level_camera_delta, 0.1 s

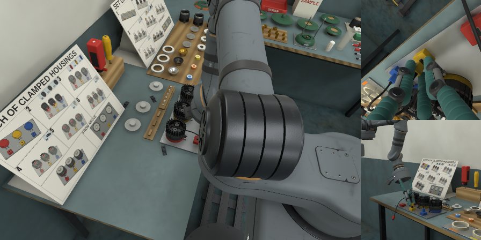R 158 673 554, 14 87 48, -25 50 -83, 16. Base. Camera 1521, 8 78 62, 99 -10 0

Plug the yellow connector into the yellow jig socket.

R500501501499500499491 B500500500
